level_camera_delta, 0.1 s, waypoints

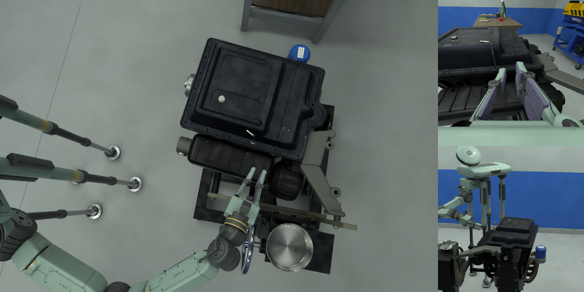R 110 880 61, 41 29 87, 91 -1 -42, 18. Camera 1885, 0 99 17, 100 0 0

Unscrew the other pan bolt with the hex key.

R490510540511479495500
